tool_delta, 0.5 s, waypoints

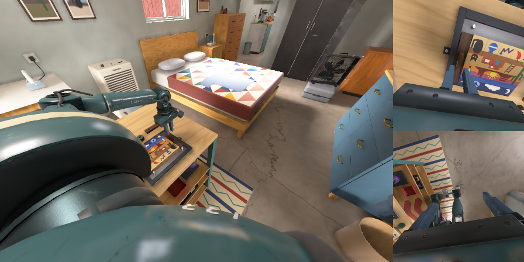R 375 253 33, 0 100 0, 77 0 -64, 110. L -143 480 503, 2 100 0, -61 1 -79, 20. Base. Head 39 44. Camera 572, 0 69 72, 100 0 0

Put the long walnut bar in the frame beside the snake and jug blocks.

R500500500 L426469453511504424506
